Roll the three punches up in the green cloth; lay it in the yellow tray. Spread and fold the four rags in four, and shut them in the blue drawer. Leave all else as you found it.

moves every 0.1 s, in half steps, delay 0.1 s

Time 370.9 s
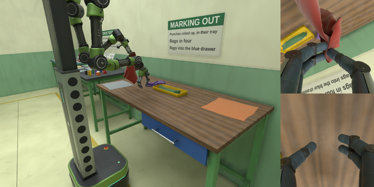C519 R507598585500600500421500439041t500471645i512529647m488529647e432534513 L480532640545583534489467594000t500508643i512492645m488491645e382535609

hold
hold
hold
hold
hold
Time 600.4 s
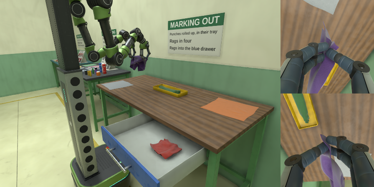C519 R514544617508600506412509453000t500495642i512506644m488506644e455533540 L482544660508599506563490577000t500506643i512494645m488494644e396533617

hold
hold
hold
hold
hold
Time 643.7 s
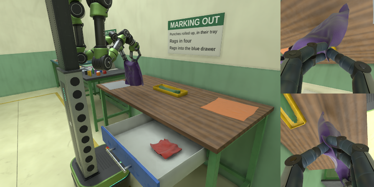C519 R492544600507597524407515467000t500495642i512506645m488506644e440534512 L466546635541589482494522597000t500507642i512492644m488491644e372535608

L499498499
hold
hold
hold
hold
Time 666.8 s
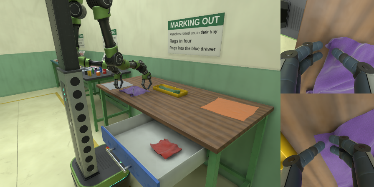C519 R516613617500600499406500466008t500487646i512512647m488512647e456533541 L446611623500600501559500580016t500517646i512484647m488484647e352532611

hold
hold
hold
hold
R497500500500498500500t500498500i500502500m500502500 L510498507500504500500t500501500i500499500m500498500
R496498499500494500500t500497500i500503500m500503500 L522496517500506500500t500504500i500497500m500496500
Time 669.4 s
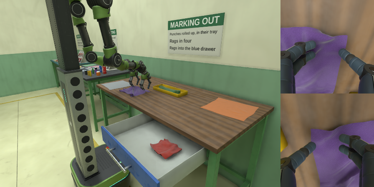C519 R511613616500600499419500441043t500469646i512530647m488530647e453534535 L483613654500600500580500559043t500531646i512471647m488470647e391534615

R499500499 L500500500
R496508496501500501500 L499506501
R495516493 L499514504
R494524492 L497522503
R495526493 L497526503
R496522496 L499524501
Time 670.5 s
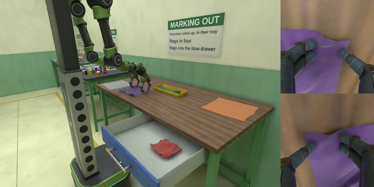C519 R511619615500600500419500441043t500469646i512530647m488530647e453534536 L483619655500600500580500559043t500531646i512471647m488470647e393534616

L499500499
R499502499 L499502499
R499506499 L499504499
R499508499 L499506499
R499508499 Lt500501500
Ri500499500
hold
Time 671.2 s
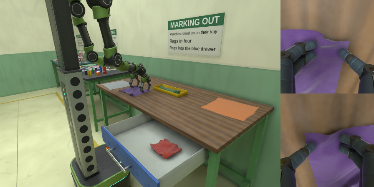C519 R511619615500600500420500441043t500469646i512530646m488530647e453534536 L483619655500600501580499559043t500531645i512471647m488470647e393534616

Rt500499500 Lm500500499
Li500499499
hold
Rt500499500
hold
Li500500501
Rt500501500i500497500m500498500 Lt500499501i500502501m500502501
R499506499t500504499m500497499 L499506499t500496499i500503500m500503500
Rt500508498i500494499m500493499 Lt500490498i500507499m500507499
R500504500t500511497i500492498m500491498 Lt500487497i500509498m500509498
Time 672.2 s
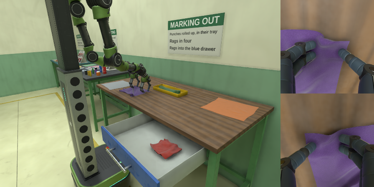C519 R511619615499600500419499441038t500473645i512529646m488528646e454534536 L484619655500600501580499560038t500527644i512472646m488473646e393534616

Rt500511497i500490498m500491498 Lt500488497i500509498m500509498
R500504500t500510498i500491499m500491499 L497504500t500493499i500507499m500507499
Rt500505500i500495500m500495500 Lt500498500i500503500m500503500
R499504499t500500501i500498501m500498501 Lt500501502i500501501m500501501
Rt500498502 L499504499t500503502i500499501m500499501
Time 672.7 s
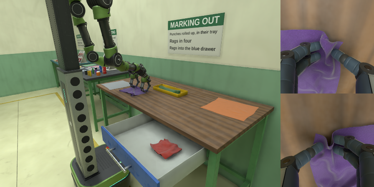C519 R511620615499600500419499441017t500484642i512519644m488518645e454534536 L484619655500600500580500559018t500516643i512481645m488481645e394534616

Rt500497502i500501502m500501501 L499506499m500499501
R500506497 Lt500503502i500499501
Rm500502501
Rt500498501 Lt500504502i500498501m500498501
Rt500497501i500502501m500502501 Lt500505502m500498501
Rt500494501i500504501m500504501 L500506500t500507502i500496501m500496501
R499506499t500493501i500505501m500506501 Lt500509502i500495501m500495501
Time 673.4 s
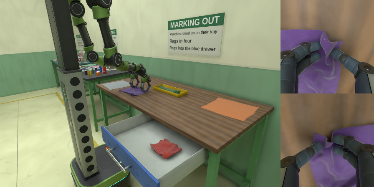C519 R511619615500600500419500441019t500482644i512519645m488518645e454533537 L484619655500600501580499559019t500516644i512481646m488481645e394534616

Rt500493501 Lt500509502
Rt500494502i500506502m500506502 Lt500509502i500496501m500496501
Rt500497501i500504501m500503501 Lt500504502i500498501m500498501
R497508497t500502500i500500501m500499500 L497506500t500499500i500502500m500502500
R500508497t500507498i500496499m500495499 Lt500494499i500505499m500505499
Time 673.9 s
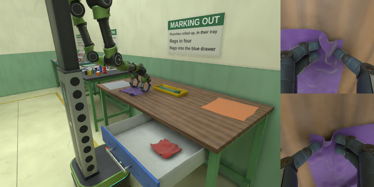C519 R511619616500600500419500441028t500477645i512522646m488522646e454533537 L484619655500600501580499559027t500521644i512478646m488478646e394534616

Rt500509498i500494499m500494499 Lt500493499i500506499
R500506497t500509497i500493498m500493498 Lt500493499i500506499m500505499
Rt500510496i500491498m500491498 Lt500493498i500506499m500506499
R499504499t500509497i500492499m500492498 Lt500493498i500506499m500507499
R499504499 L499504499i500505499
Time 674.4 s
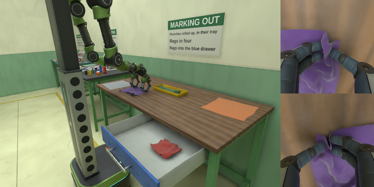C519 R511620616499600500419499441005t500490641i512512643m488512643e454533537 L484620656500600500580500559009t500511642i512486645m488485645e394534616

R500504500t500503500m500496500 L500504500t500498500i500503500m500503500
Rt500500501i500500501m500498501 Lt500501502i500500501m500500501
R500506500t500498502i500502502m500500501 L500504500t500503502m500498501
Rt500497502i500503502m500501501 L500506500t500504502i500498501
Rt500497502m500502501 Lt500504502i500498501m500498501
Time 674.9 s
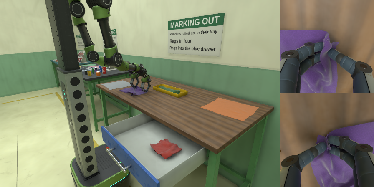C519 R512620616500600500420500441004t500490642i512510644m488511644e454533537 L484620656500600500580500559005t500509642i512488645m488488645e395533616

Rt500497502i500503502m500502502 Lt500505502
Ri500502501m500501501 Lt500505503i500499502m500499502
R499506499t500502500i500499500m500497500 L500506500t500503502i500499501m500499501
Rt500505498i500496499m500495499 Lt500498500i500503500m500503500
Lt500495498i500505498m500505498
R500506497t500505498i500496499m500495499 Lt500494498i500506498m500506498
R500506497t500508497i500494499m500493498 L497504500t500493498i500506498m500506498
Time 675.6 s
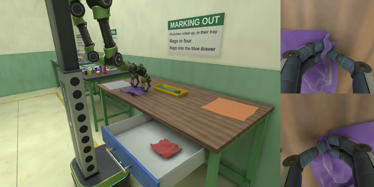C519 R512620616500600500420500441000t500492642i512508643m488509644e454533537 L485620656500600500580500559000t500507642i512490644m488490644e395533616

R500506497t500510496i500492498m500491497 L497504500t500492497i500507498m500507498
Rt500512494i500491497m500489496 L497506500t500487494i500511496m500511496
R501506499t500513494i500490496m500489496 Lt500487493i500512495m500512495
Rm500489496 Lt500486493i500512495
L500506500
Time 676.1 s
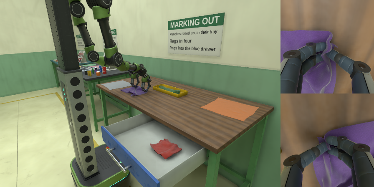C519 R512620616500600500419500441000t500494641i512507643m488508644e455533538 L485620656500600500580500559000t500506642i512491644m488491644e395533617

Ri500490496m500488496
Li500513495
Rt500513494 L497508500
Rm500488495
L497506500
R499506499t500513493i500489496
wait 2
R499502499 L497502500
R499498499 L497498500
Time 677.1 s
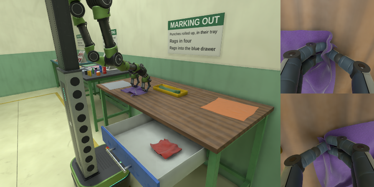C519 R512620616500600500419500441000t500494642i512506644m488508644e455533538 L485620656500600500580500559000t500506642i512491645m488491644e396533617

R499490499i500489495 L497488500
R496478496 L496478496m500511496
R490460491503500497500t500514493m500488495 L488458492500498497500
R482442487504502496500 L479442487501496496500i500512495
R475426483505504494500m500488495 L472426483503494494500t500487493m500511495
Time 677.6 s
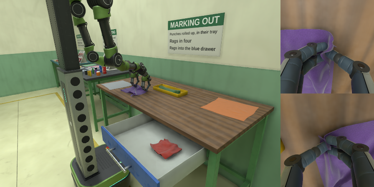C519 R511615616500600501419501441000t500494642i512506644m488507644e452534534 L484615656501600500580499560000t500505642i512492644m488493644e392534615

R471416482505506494500 L466418478505494494500
R469412480505508494500m500487495 L465412476505492494500
R469412480505508494500i500489495 L463410478504492493500
R469412480504508496500 L465410479504492493500
R468412479503508494500 L463412478504492493500
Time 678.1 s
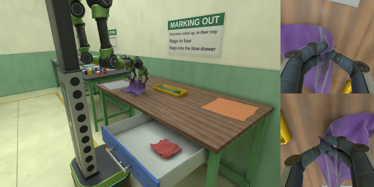C519 R506598612505600505417507445000t500494642i512506644m488507645e446535525 L477598652505600503577494564000t500505642i512492645m488493644e379535610

R466410478504508493500m500487494 L462412477
R463412475505506494500 L460412475504494496500
R462412471504504496500 L460412472504496496500
R460414470504504496500 L459414471503496494500
R459414471504504496500 L459414471503496494500
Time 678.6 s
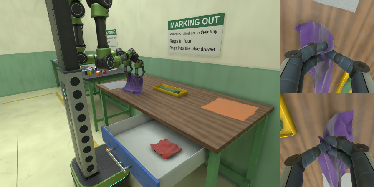C519 R499580607509599508415512449000t500494642i512506644m488507645e442535516 L470580647509599507574489566000t500505642i512492645m488493644e369535607

R457416470504504496500 L457416470503496494500
R457416470504504496500 L457416470504496496500
R459416468 L457416470504498496500
R459416468503502497500 L457416470504498496500
R459416468504502496500 L457414470503498494500
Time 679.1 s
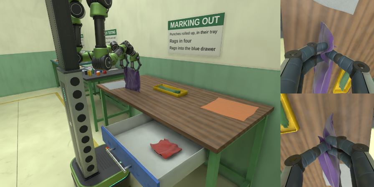C519 R491564601512599510414515451000t500494642i512506644m488507645e440534509 L462564641513599509572484568000t500505642i512492645m488493644e361533606

R457416470504504496500 L457414470501496496500
R457418470503504494500 L457416470501496496500
R462428474 L462428474503498497500
R471442479503502497500 L469444480503498497500
R482464487 L481464488
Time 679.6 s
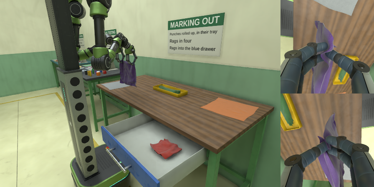C519 R484548596516598512414519453000t500494642i512506644m488507645e440534505 L455548636516598511570481569000t500505642i512492645m488493644e356532607

R491482492 L490482493
hold
hold
hold
hold
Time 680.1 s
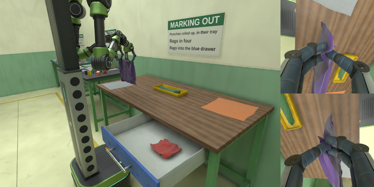C519 R483546595516598513414520453000t500494642i512506644m488507645e440533505 L454546635516598511570481569000t500505642i512492645m488493644e355532607

hold
hold
hold
hold
hold
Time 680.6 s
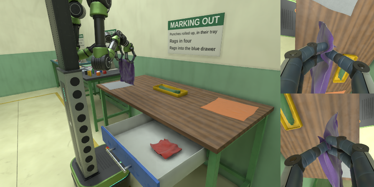C519 R483546595516598513414520453000t500494642i512506644m488507645e440533505 L454546635516598511570481569000t500505642i512492645m488493644e355532607

hold
hold
hold
hold
hold
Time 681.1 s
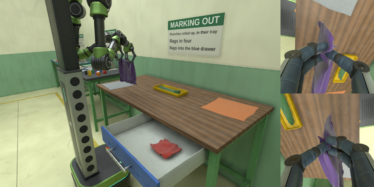C519 R483546595516598513414520453000t500494642i512506644m488507645e440534505 L454546635516598511570481569000t500505642i512492645m488493644e355532607

hold
hold
hold
hold
hold
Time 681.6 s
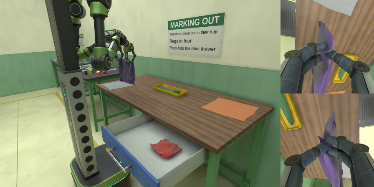C519 R483546595516598513414520453000t500494642i512506644m488507645e440533505 L454546635516598511570481569000t500505642i512492645m488493644e355532607

hold
hold
hold
hold
hold
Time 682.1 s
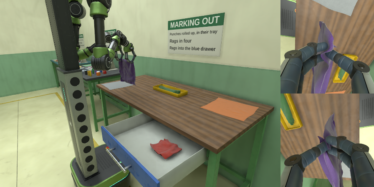C519 R483546595516598513414520453000t500494642i512506644m488507645e440533505 L454546635516598511570481569000t500505642i512492645m488493644e355532607

hold
hold
hold
hold
hold
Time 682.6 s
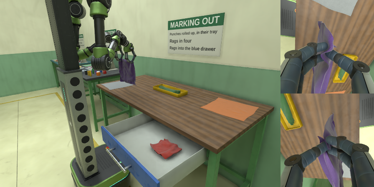C519 R483546595516598513414520453000t500494642i512506644m488507645e440533505 L454546635516598511570481569000t500505642i512492645m488493644e355532607

hold
hold
hold
hold
hold
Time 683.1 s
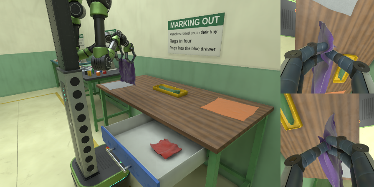C519 R483546595516598513414520453000t500494642i512506644m488507645e440533505 L454546635516598511570481569000t500505642i512492645m488493644e355532607

hold
hold
hold
R491506492 L491508492
R482516487 L482516487
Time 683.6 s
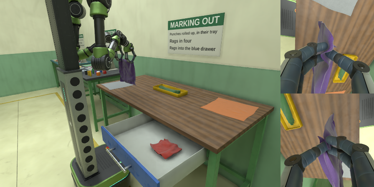C519 R483546595516598513414520453000t500494642i512506644m488507645e440533505 L454546635516598511570481569000t500505642i512492645m488493644e355532607

R472528477 L472530477
R465540474 L465540474
R470552476 L468554476
R481562485499500501500 L479562484
R499566499 L499568499
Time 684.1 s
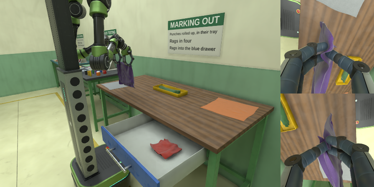C519 R477555591516598513414520453000t500494642i512506644m488507645e440531496 L448555631516598512570481569000t500505642i512492645m488493644e345529609

R513570509 L515568511499500501500
R528568520497500503500 L528568520
R535566524 L535564524497500503500
R540562528497500503500 L538562526497500503500
R540560528497500503500 L540560530497500503500
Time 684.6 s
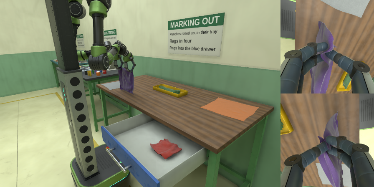C519 R482568595514598511413517453000t500494642i512506644m488507645e439532498 L453568634514598510570483569000t500505642i512492645m488493644e348530607

R541558529497500503500 L540560530497500503500
R544558529499500504500 L543558530497500503500
R544558532499500504500 L544558532497500503500
R546558530497500503500 L544558532497500503500
R544558532497500503500 L544556532497500503500
